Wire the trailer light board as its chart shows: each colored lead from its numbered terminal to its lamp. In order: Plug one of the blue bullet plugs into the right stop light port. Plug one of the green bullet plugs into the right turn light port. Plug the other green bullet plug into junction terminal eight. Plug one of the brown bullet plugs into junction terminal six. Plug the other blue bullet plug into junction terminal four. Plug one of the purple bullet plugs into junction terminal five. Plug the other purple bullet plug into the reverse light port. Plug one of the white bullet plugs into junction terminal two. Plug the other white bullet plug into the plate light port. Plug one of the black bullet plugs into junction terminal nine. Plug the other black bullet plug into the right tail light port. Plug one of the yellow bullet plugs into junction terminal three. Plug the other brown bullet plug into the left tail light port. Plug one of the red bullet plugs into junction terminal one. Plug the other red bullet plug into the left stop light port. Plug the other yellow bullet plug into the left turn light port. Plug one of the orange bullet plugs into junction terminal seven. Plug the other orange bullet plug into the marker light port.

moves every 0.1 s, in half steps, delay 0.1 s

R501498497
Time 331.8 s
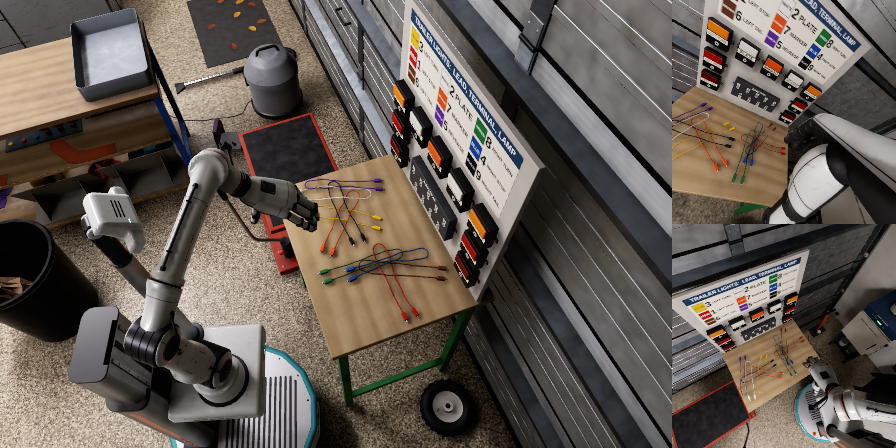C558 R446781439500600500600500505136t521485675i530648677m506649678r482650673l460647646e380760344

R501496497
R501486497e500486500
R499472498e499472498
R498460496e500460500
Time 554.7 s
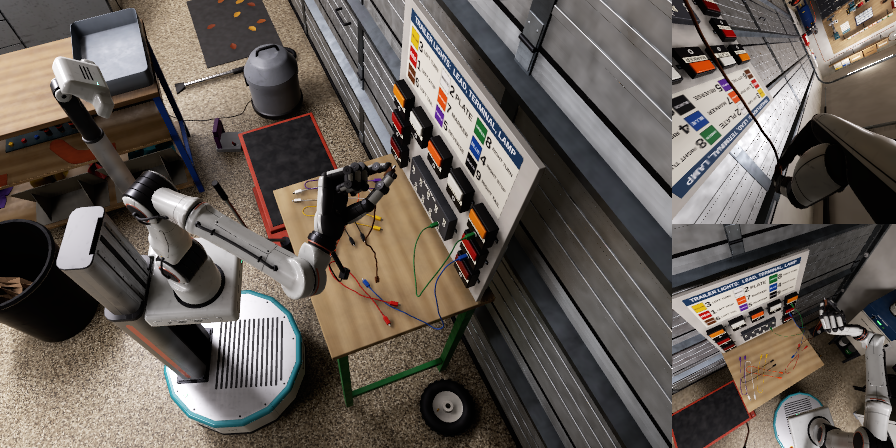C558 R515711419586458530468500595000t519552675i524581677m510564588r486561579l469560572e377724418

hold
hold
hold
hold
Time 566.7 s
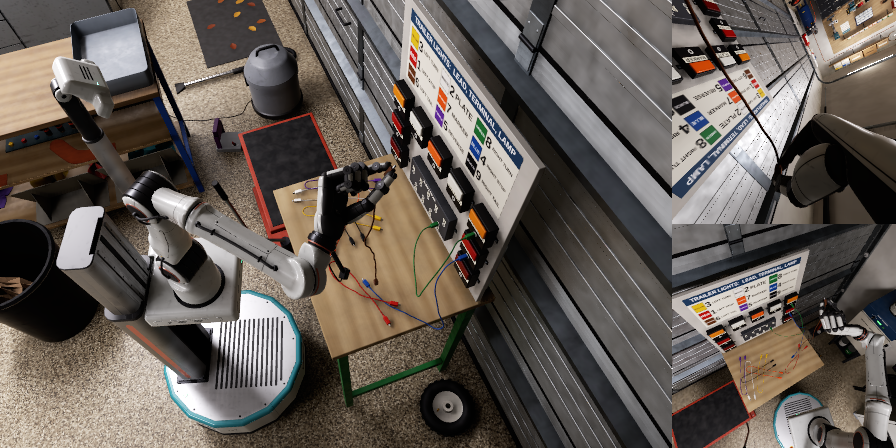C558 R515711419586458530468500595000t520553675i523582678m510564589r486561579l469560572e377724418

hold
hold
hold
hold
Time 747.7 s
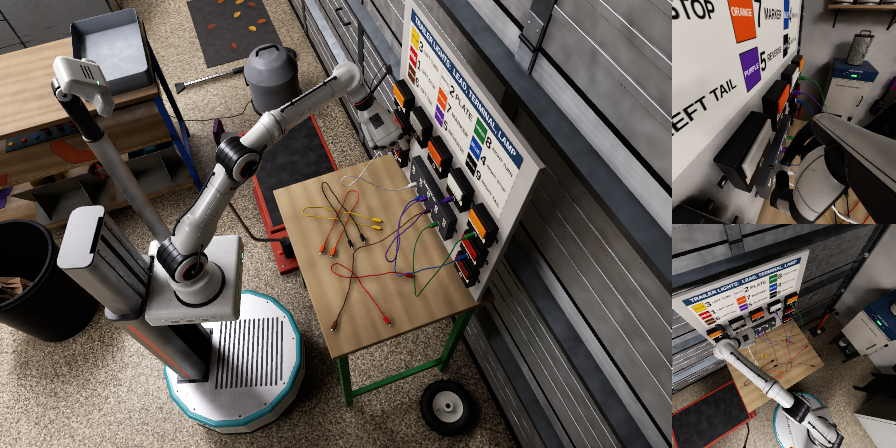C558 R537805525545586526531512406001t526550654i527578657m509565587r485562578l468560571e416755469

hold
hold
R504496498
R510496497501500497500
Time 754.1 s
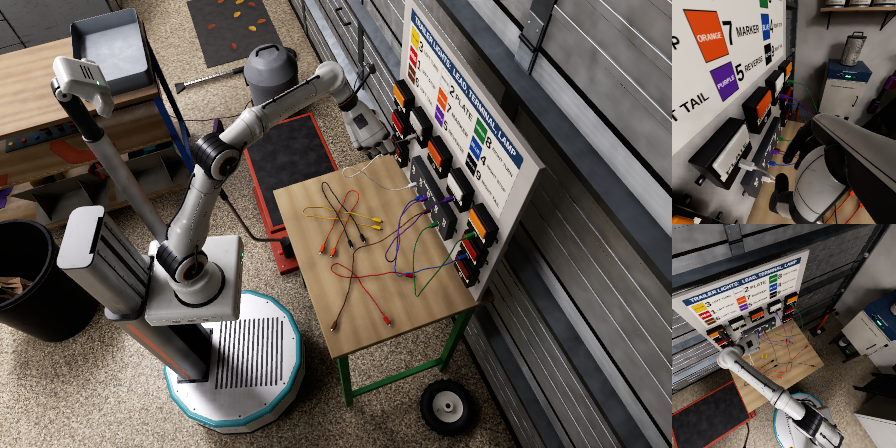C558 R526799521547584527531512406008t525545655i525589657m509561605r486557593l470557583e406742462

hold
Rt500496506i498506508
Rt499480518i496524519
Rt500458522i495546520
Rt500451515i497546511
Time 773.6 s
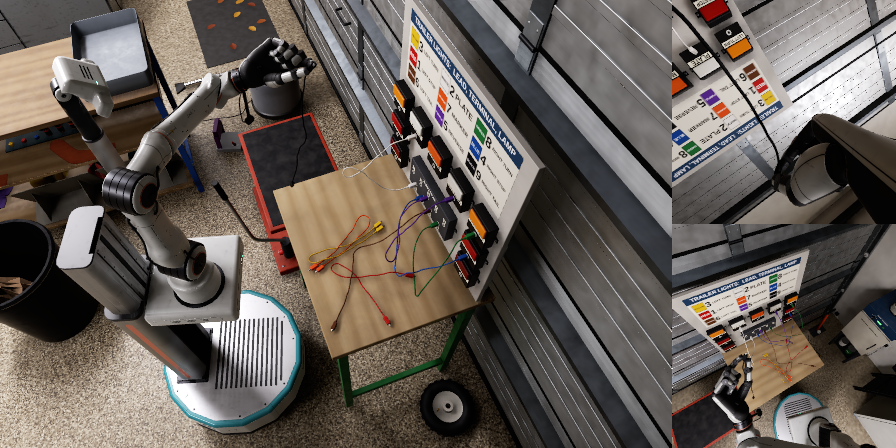C558 R467715515576459450554500584000t523553676i523581678m509564589r486561580l469559572e365723422

R495490513
Rt502519494i503481493
Rt502517494i503483494
Rt501511497i501489497m500501499
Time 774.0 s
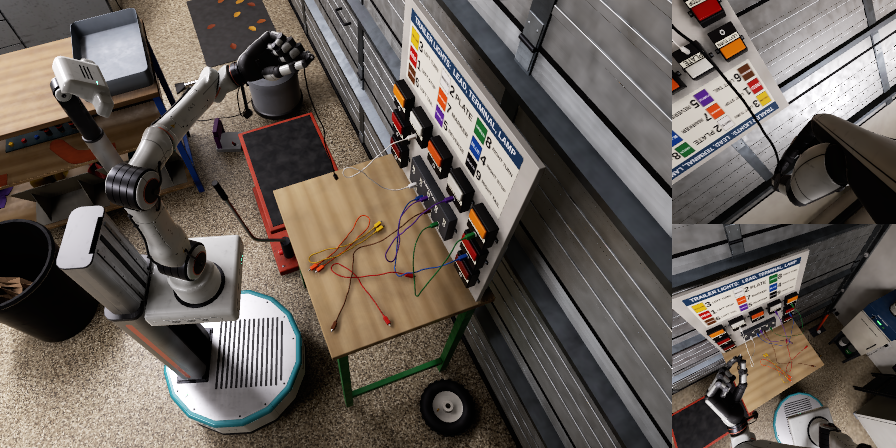C558 R466713519576459451554500584000t522553676i523581678m509564589r486561580l469559572e366723425

Rt501508498i501492498
Ri501491497
R500500496
hold
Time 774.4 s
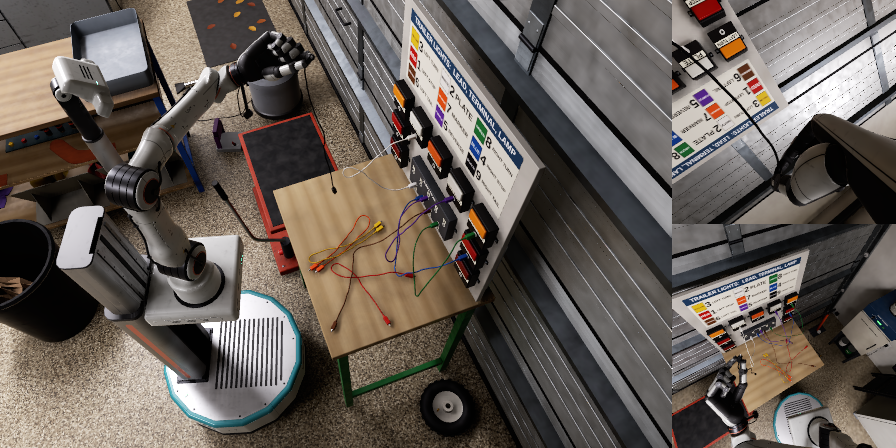C558 R466713519576458451554500584000t522552677i523581678m509565588r486561580l469559572e366723425

hold
hold
R501500497
hold
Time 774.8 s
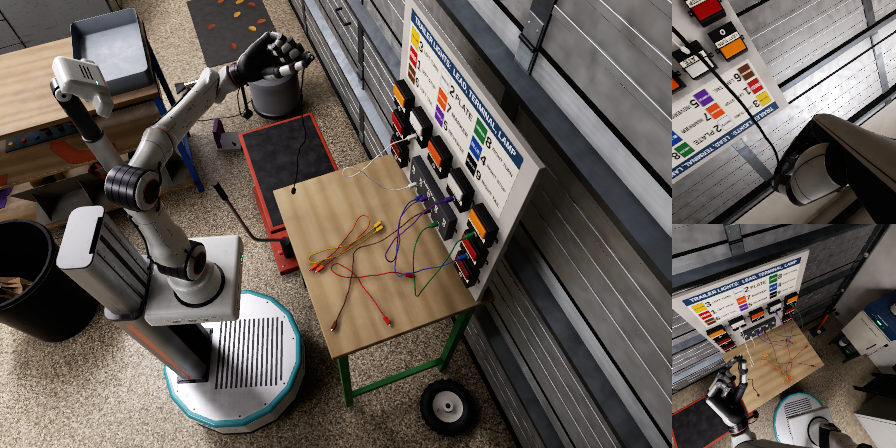C558 R466714518577458451554500584000t522552677i523581678m509565588r486561580l469559572e366723424

hold
hold
hold
hold
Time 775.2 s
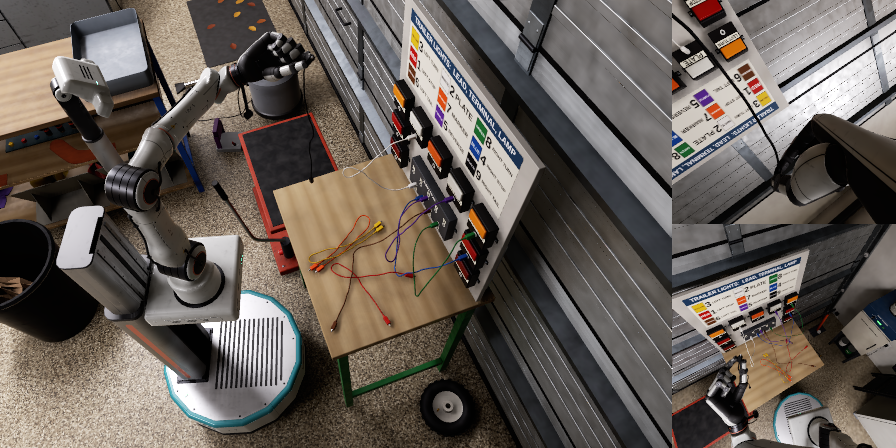C558 R466714518576458451554500584000t522552677i523581678m509565588r486561580l469559572e366723424

hold
hold
hold
hold
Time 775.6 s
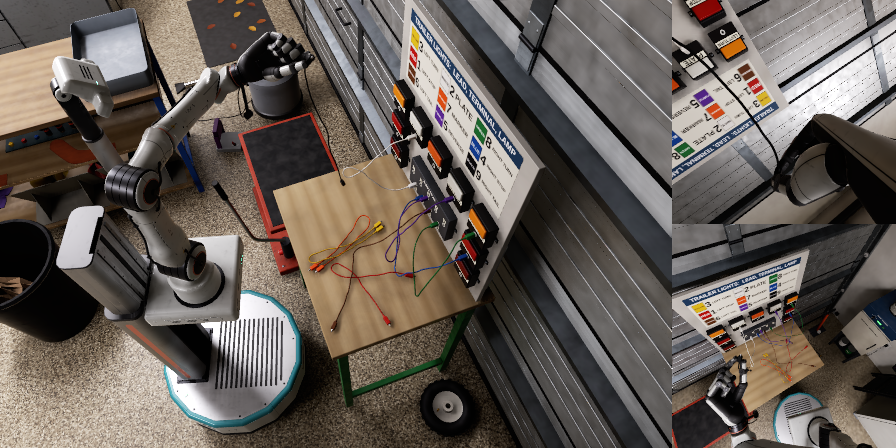C558 R466714518576458451554500584000t522552677i523581678m509565588r486561580l469559572e366723424

hold
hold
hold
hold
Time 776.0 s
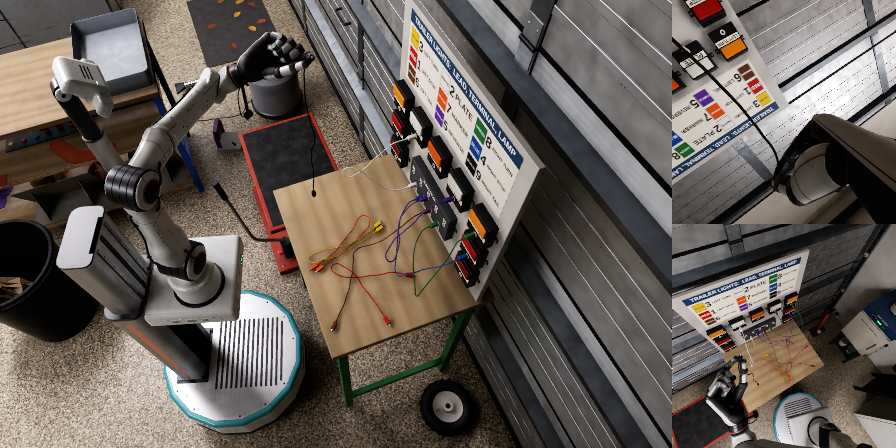C558 R466714518576458451554500584000t522552677i523581678m509565588r486561580l469559572e366723424

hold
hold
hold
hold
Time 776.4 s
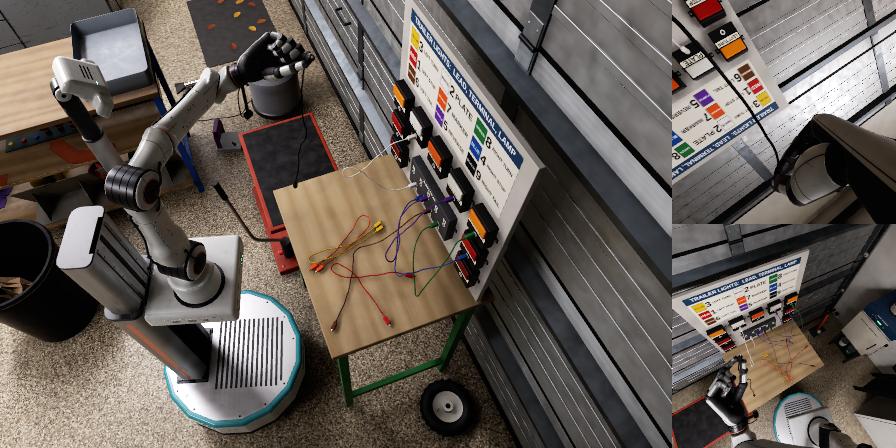C558 R466714518577458451554500584000t522552677i523581678m509565588r486561580l469559572e366723424

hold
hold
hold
Rt500509497m500499501
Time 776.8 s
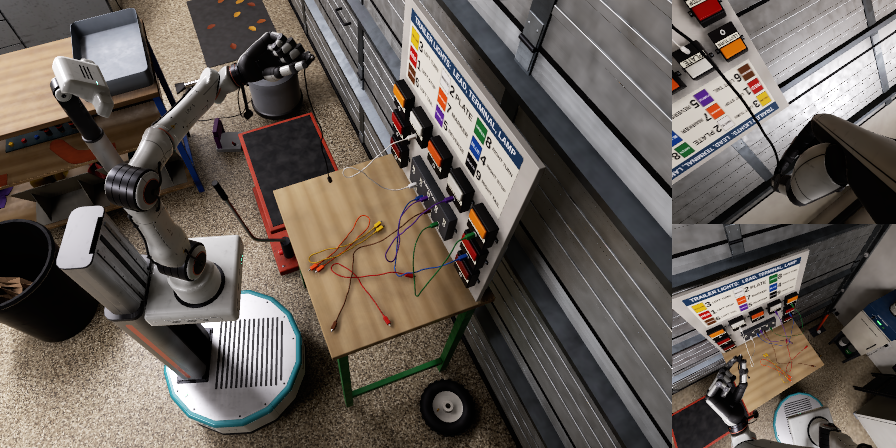C558 R466714518577458451554500584000t522552677i523581678m509565588r486561580l469559572e366723424

hold
hold
hold
hold
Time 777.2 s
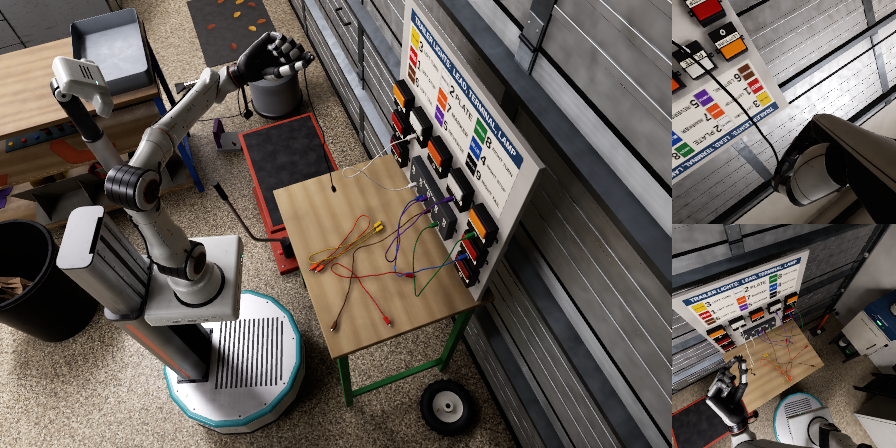C558 R466714518576458451554500584000t522552676i523581678m509564589r486561580l469559572e366723424

hold
hold
hold
hold
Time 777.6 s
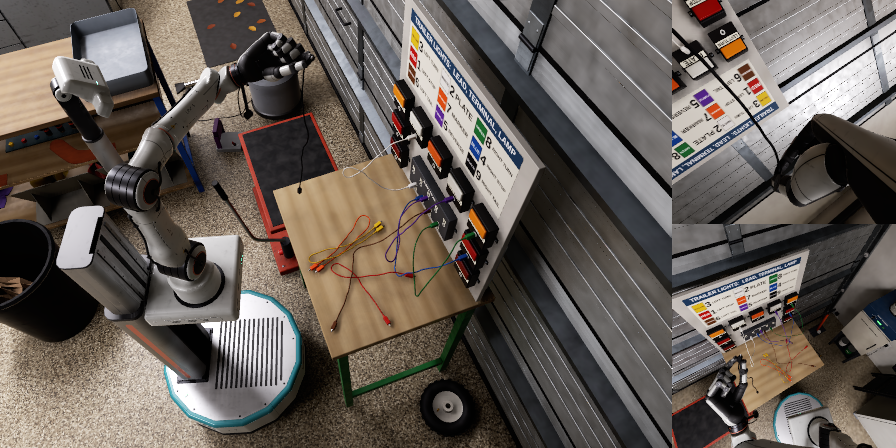C558 R466714518576458451554500584000t522552676i523581678m509564589r486561580l469559572e366723424

hold
hold
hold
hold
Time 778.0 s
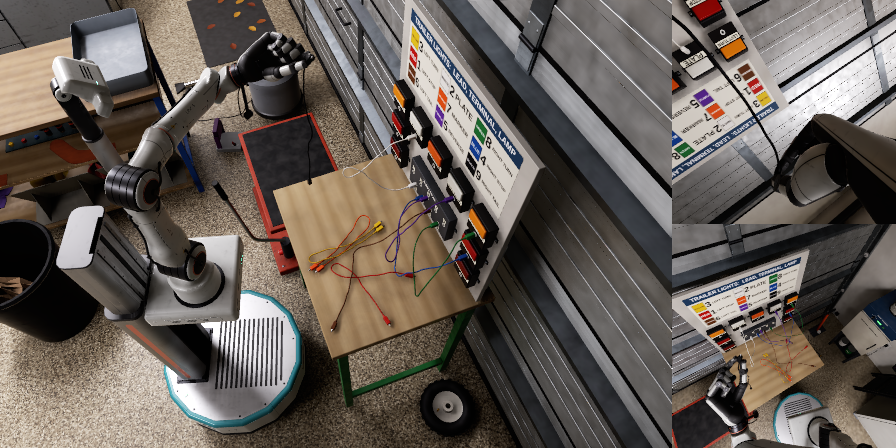C558 R466714518577458451554500584000t522552676i523581678m509564589r486561580l469559572e366723424

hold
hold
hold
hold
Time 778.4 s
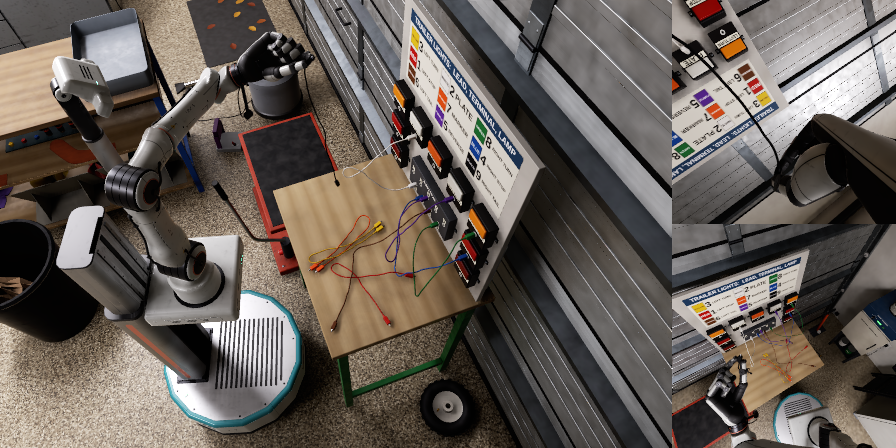C558 R466714518576458451554500584000t522552676i523581678m509564589r486561580l469559572e366723424

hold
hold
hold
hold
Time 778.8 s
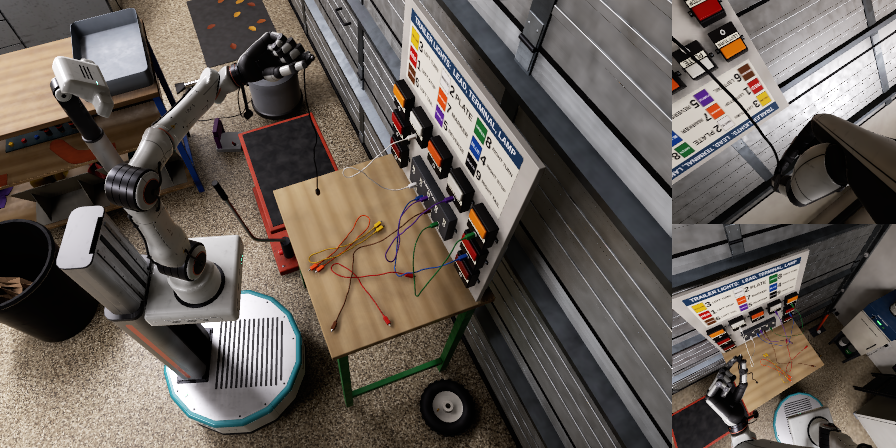C558 R466714518576458451554500584000t522552676i523581678m509564589r486561580l469559572e366723424

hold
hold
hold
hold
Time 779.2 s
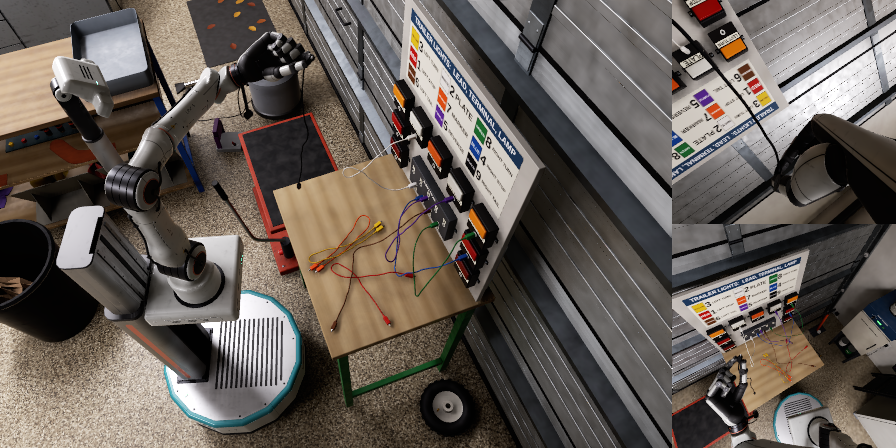C558 R466714518577458451554500584000t522552676i523581678m509564589r486561580l469559572e366723424

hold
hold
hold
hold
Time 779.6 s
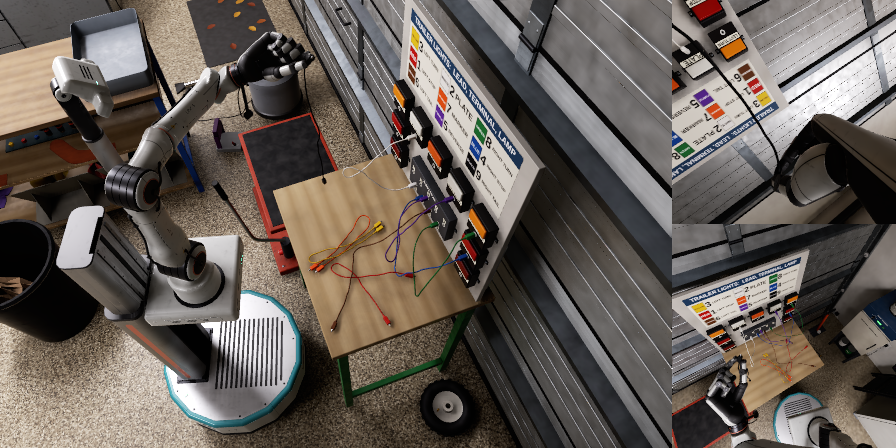C558 R466714518577458451554500584000t522552676i523581678m509564589r486561580l469559572e366723424

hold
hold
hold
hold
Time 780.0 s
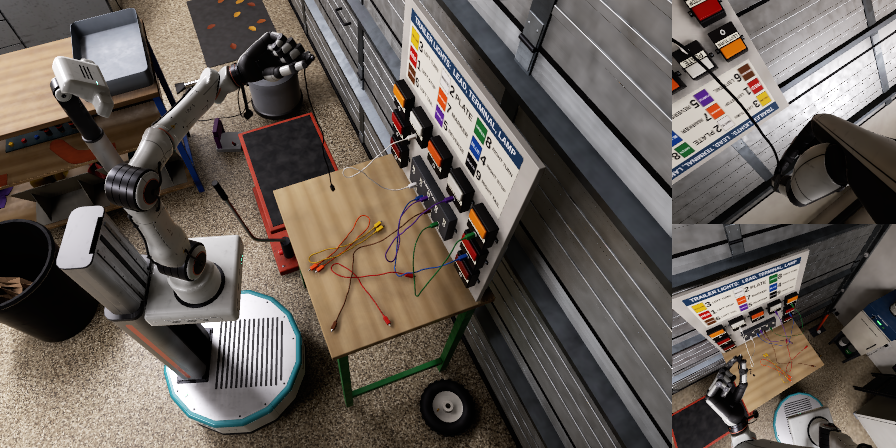C558 R466714518576458451554500584000t522552676i523581678m509564589r486561580l469559572e366723424

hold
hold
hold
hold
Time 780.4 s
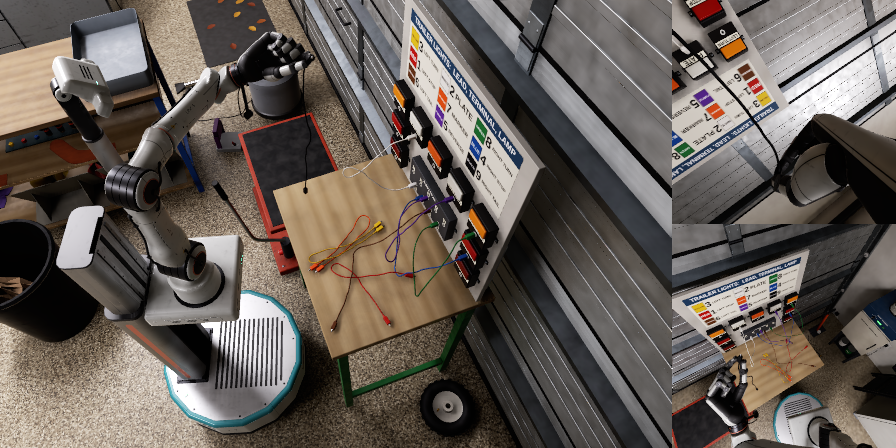C558 R466714518576458451554500584000t522552676i523581678m509564589r486561580l469559572e366723424

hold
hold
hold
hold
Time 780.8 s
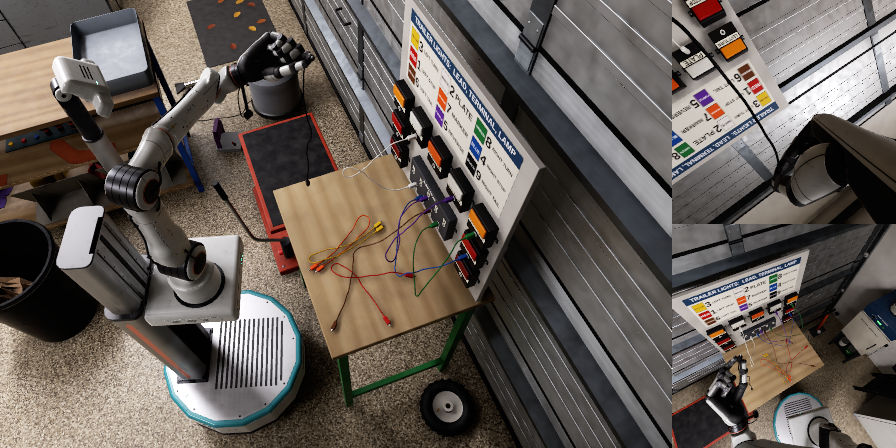C558 R466714518577458451554500584000t522552676i523581678m509564589r486561580l469559572e366723424

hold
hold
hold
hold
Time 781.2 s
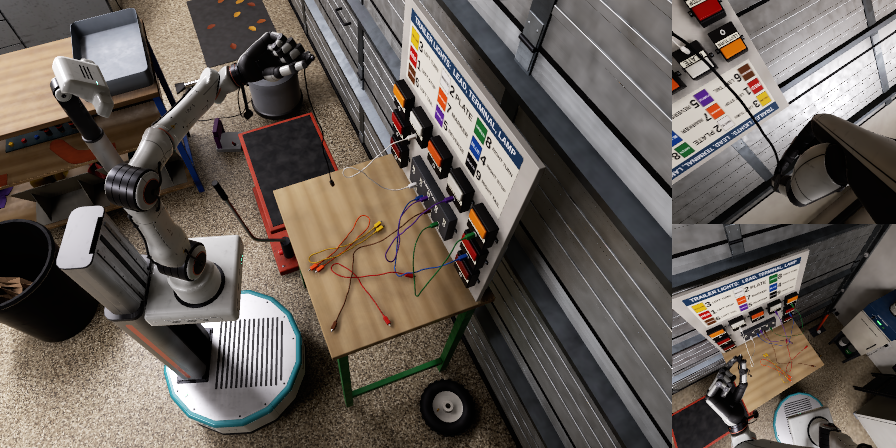C558 R466714518576458451554500584000t522552676i523581678m509564589r486561580l469559572e366723424

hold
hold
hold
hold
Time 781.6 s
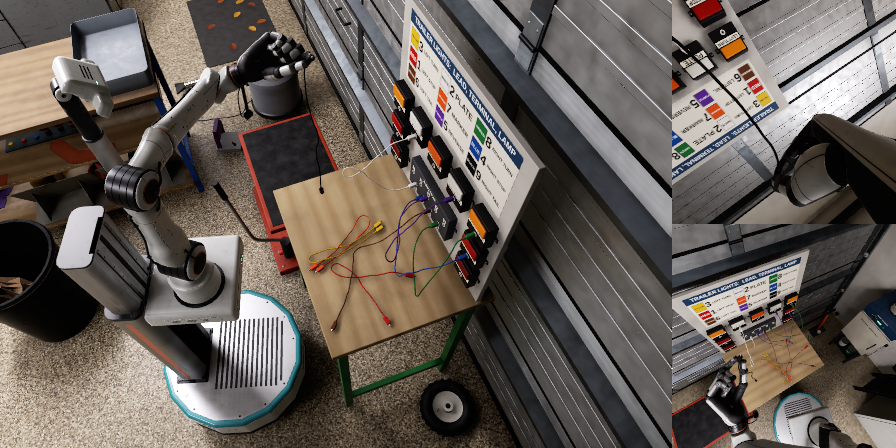C558 R466714518576458451554500584000t522552676i523581678m509564589r486561580l469559572e366723424

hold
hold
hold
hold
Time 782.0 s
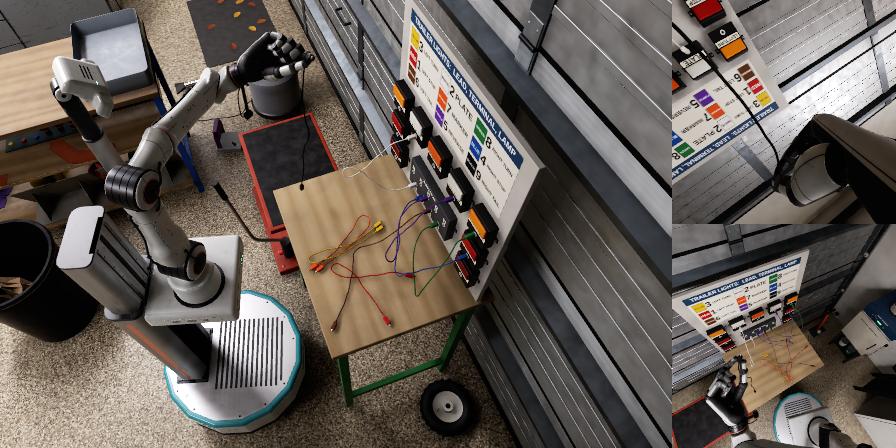C558 R466714518576458451554500584000t522552676i523581678m509564589r486561580l469559572e366723424

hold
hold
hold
R506498475500502500500
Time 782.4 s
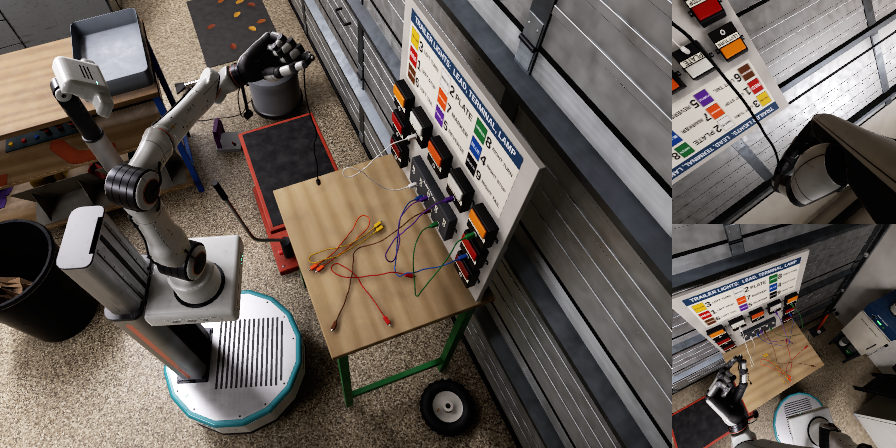C558 R466714518577458451554500584000t522552676i523581678m509564589r486561580l469559572e366723424

R513498454501502502500
R517500443504502503500
R515502444504504503500t500510497i502490497
R515502448502504504500t499509497i501491497
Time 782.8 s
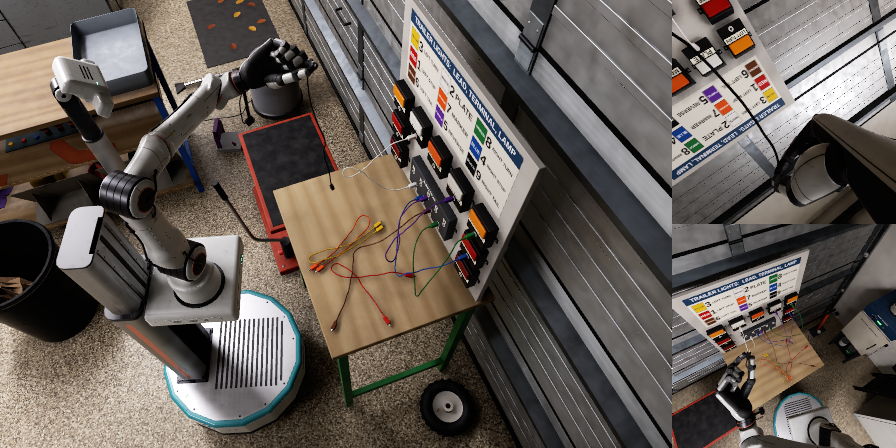C558 R469714509576460449555499583000t522552676i523581678m509564589r486561580l469559572e364723419

R517504447502504504500
R519506438504504503500t500511497i501489497
R521506428504506503500t501509497i502491497
R525506414504506505500t501510498i502490497
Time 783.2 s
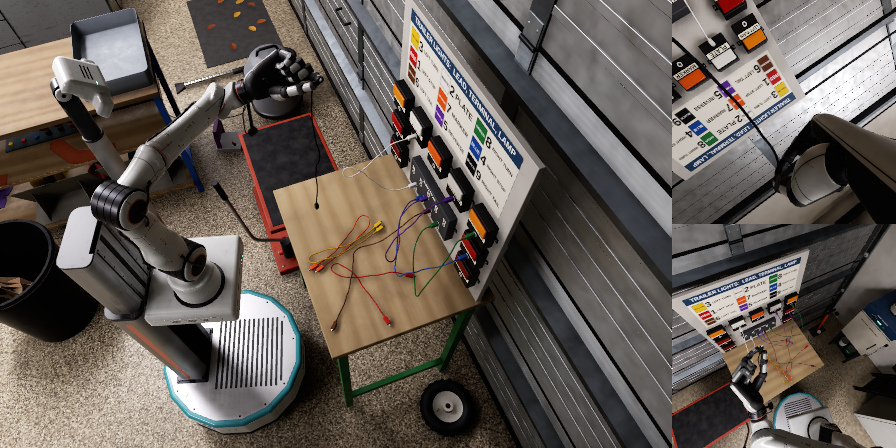C558 R473715497575462446558499582000t521552676i523581678m509564589r486561580l469559572e360724412

R531508403505506506500t501512497i502488496
R532508396505508506500t501510497i501490496
R530510397503508505500t502512496i502488496
R531512398503506507500t502514495i502486495
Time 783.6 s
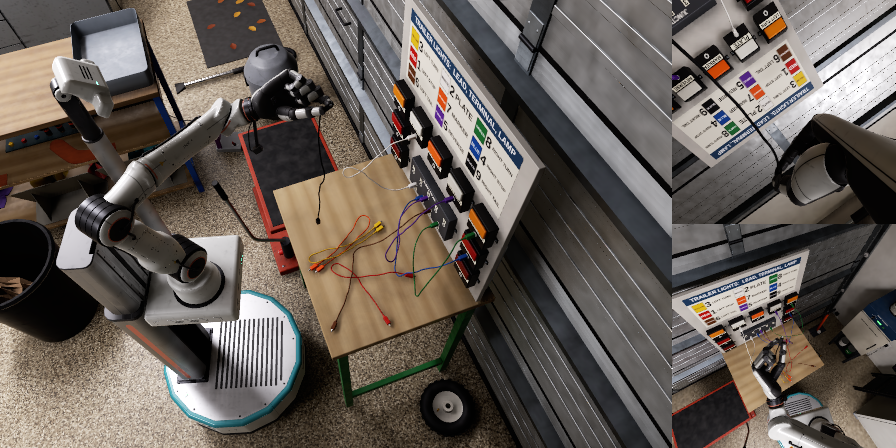C558 R479717476574466442562499578000t521552676i523581678m509564589r486561580l469559572e353727404

R533512398505506506500t502516495i502484495
R531512398505508506500t502518494i502482493
R531512398505508506500t503520493i504480492
R533514398505506506500
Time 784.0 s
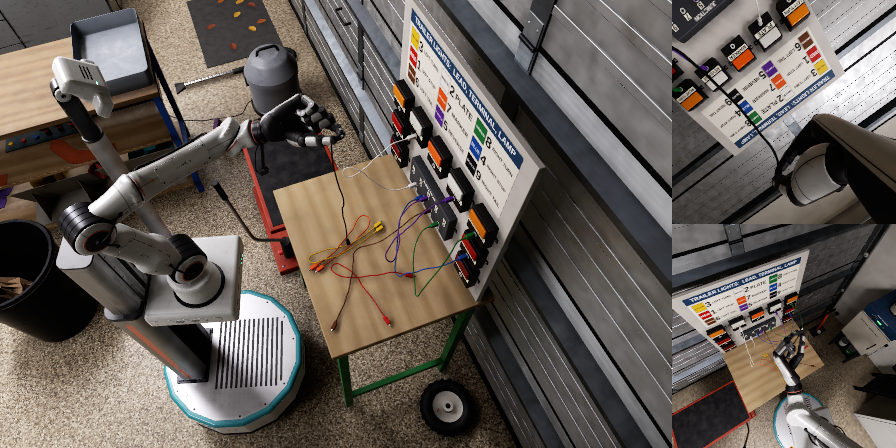C558 R486720454572470437566500575000t521552676i523581678m509564589r486561580l469559572e341730401

R532514400504506505500
R527516409504506505500
R523520424504506505500
R521526437504504505500
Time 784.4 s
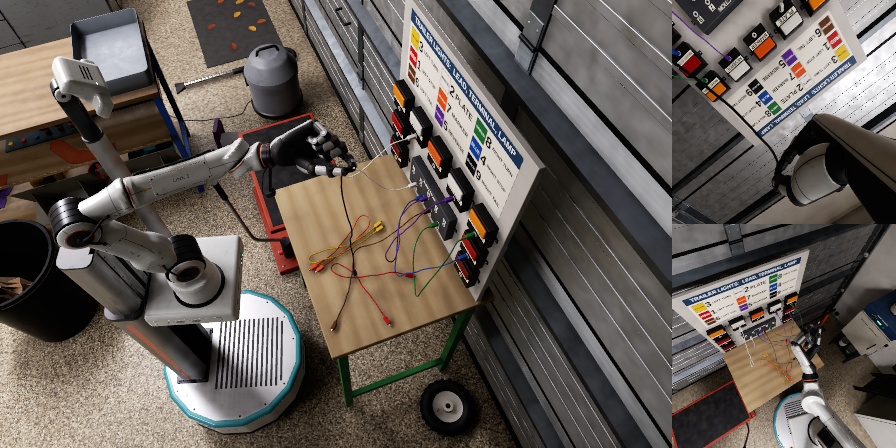C558 R492724433570474433569500572000t521552676i524580678m509564589r486561580l469559572e332732406

R518532445502504504500
R515534448502504504500
R516536450t503517494i502483494
R518540449504504503500t502515495i501486495m500500499
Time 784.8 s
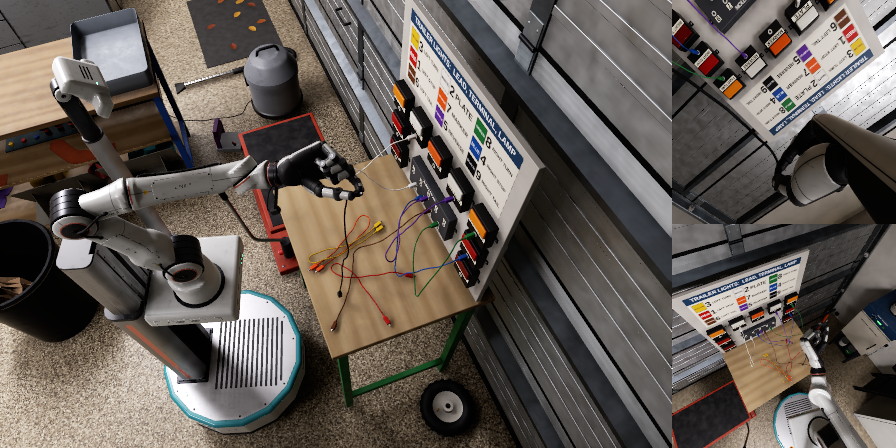C558 R496731421568477431571500570000t521552676i524580678m509564589r486561580l469559572e329732413

R515540453t502513496i501488496
R510524471501502502500t502515496i501485495
R503508488t503513496i502487496
Rt502515495i502485495
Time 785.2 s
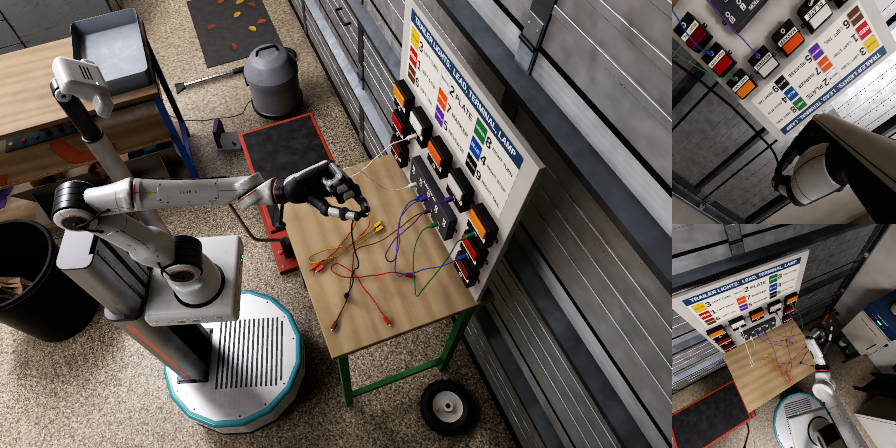C558 R499738413567479429572500569000t521552676i523581678m510564588r486561580l469559572e330731418

Rt502509497i502491497l500500499
Ri501491497
Rt501508498
Rl501500500
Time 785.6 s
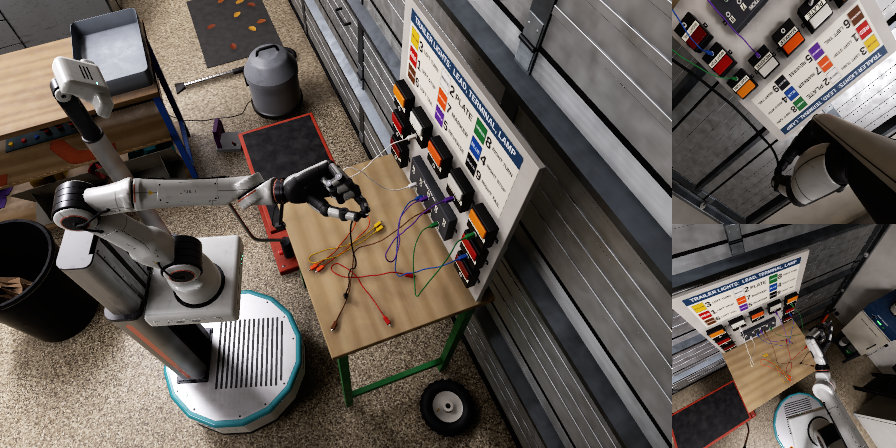C558 R499738413567479429572500569000t522552676i523581678m510564588r486561579l469559572e330731418

hold
hold
hold
hold
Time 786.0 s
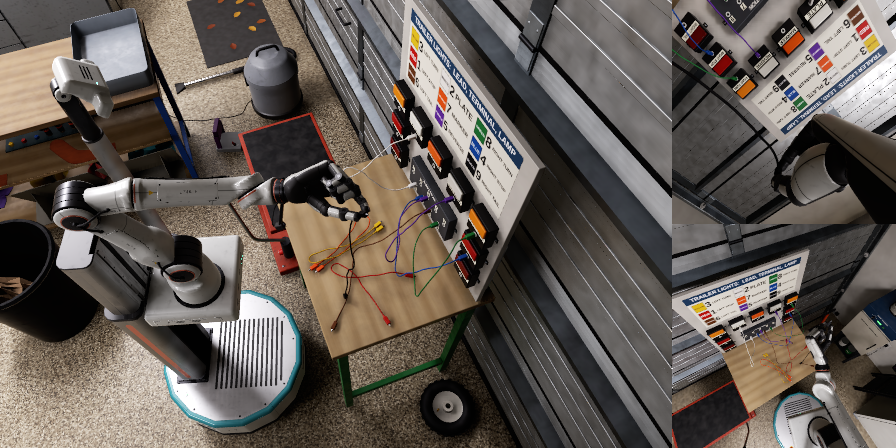C558 R499738413567479429572500569000t522551677i523581678m510564588r486561579l469559572e330731418

hold
hold
hold
hold
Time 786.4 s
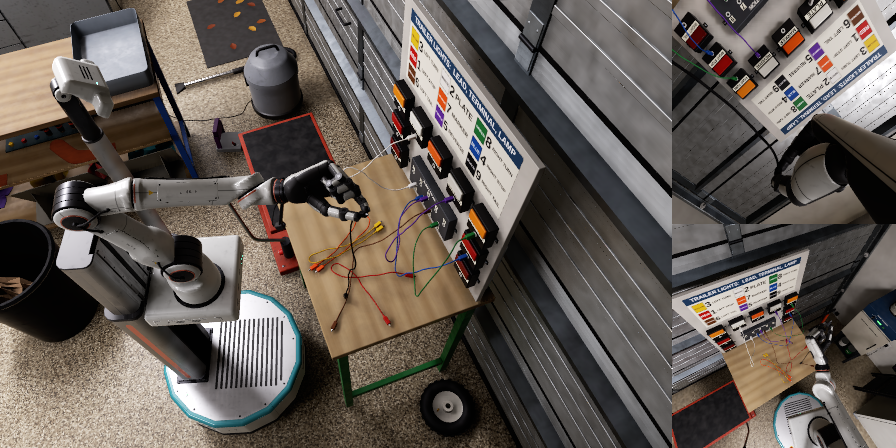C558 R499738413567479429572500569000t522551677i523581678m510564588r486561579l469559572e330731418

hold
hold
hold
hold
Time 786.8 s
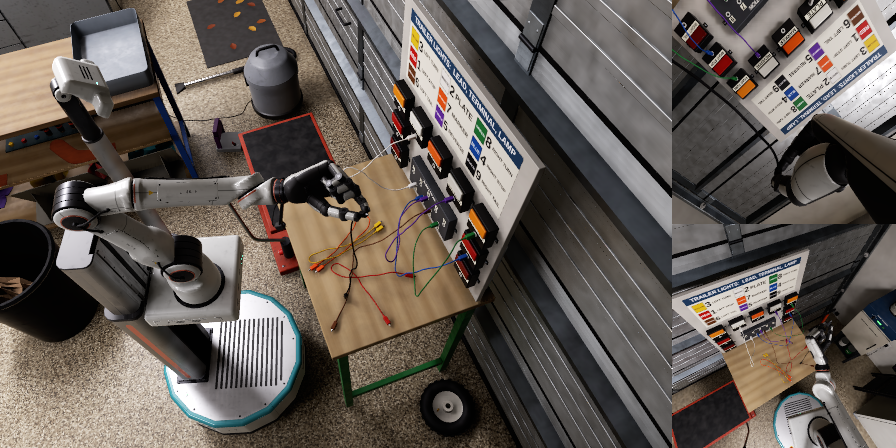C558 R499738413567479429572500569000t522551677i523581678m510564588r486561579l469559572e330731418

hold
hold
hold
hold
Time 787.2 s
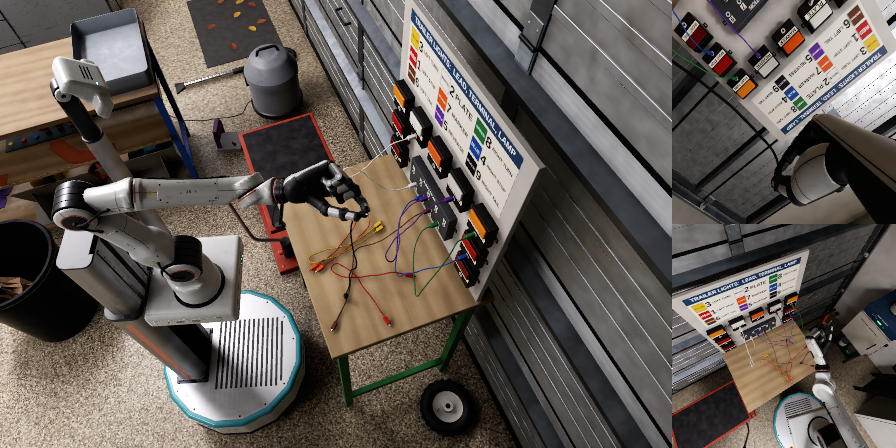C558 R499738413567479429572500569000t522551677i523581678m510564588r486561579l469559572e330731418

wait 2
R499496498
R500476491
R501454484
R503448474t501511497m500500501
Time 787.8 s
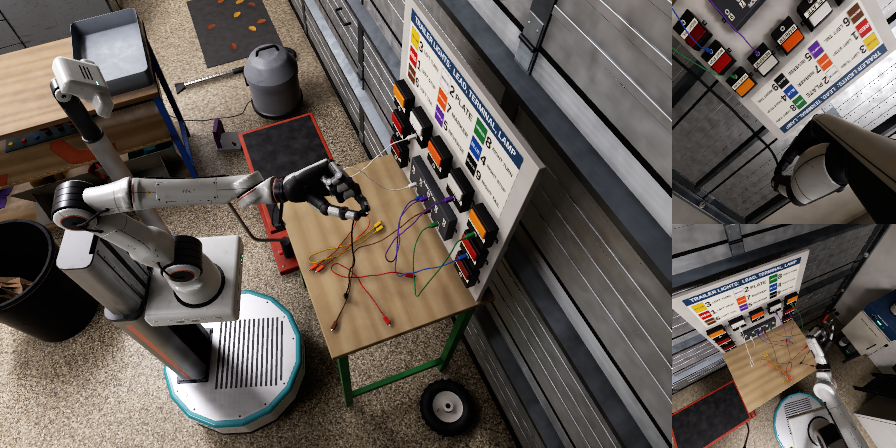C558 R499734412567479429573500569000t522551677i523581678m510564588r486561579l469559572e329731418

R502456468t502513496i502489496
R504474467t501515495i502486495
R504494467t502516494i503484494
R505520469t501514495i502486495
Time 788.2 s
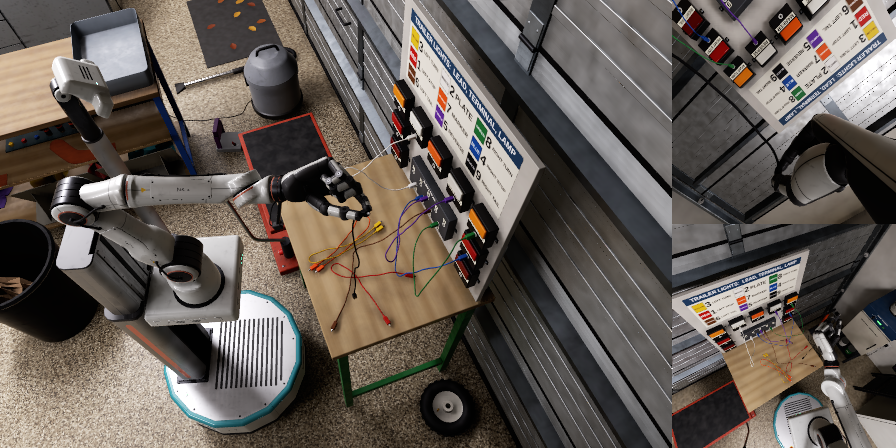C558 R500727406567479429572500569000t522552676i523581678m510564589r486561579l469559572e328732421

R504542471t501508497i501491497m500501499
R503554479500502500500t501509497
R501542488500504500500t502512496i502489496
R500518496t502515496i502487496
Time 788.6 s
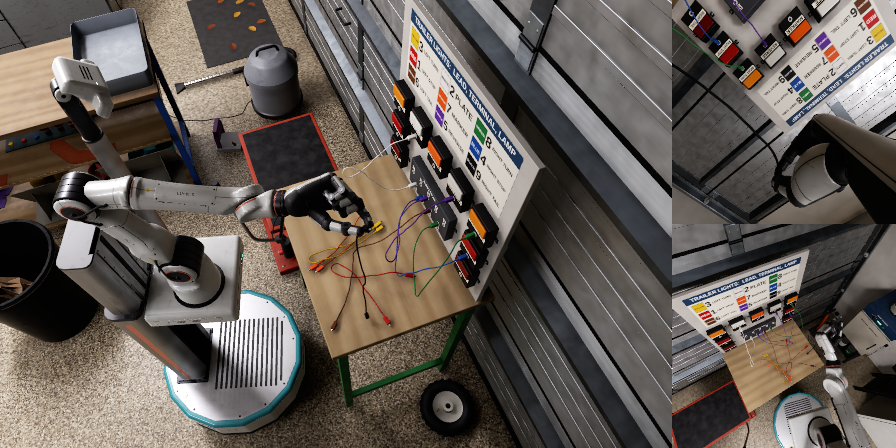C558 R501736400567479429573500569000t522552676i523581678m510565588r486561579l469559572e329731425

Rt502517495i503484495m500499501
R499500498501500502500t501510497i501491497
Rt501508498i501491497
hold
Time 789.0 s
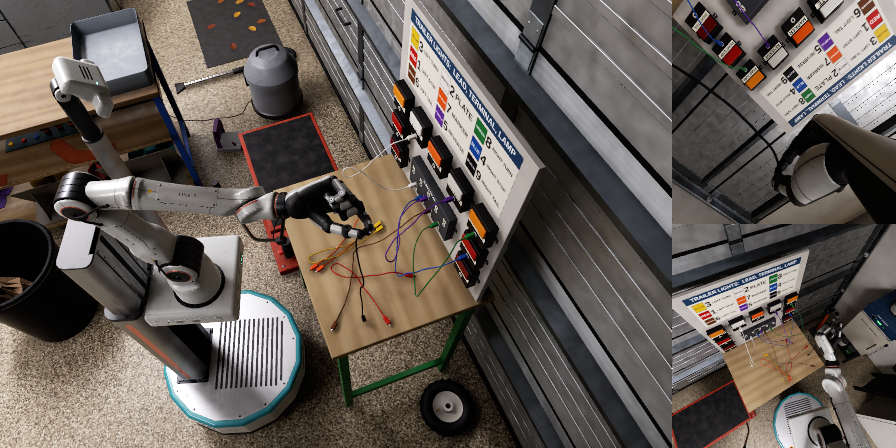C558 R500737400567479428573500568000t522552676i523581678m510564589r486561579l469559572e330731424

hold
hold
hold
hold
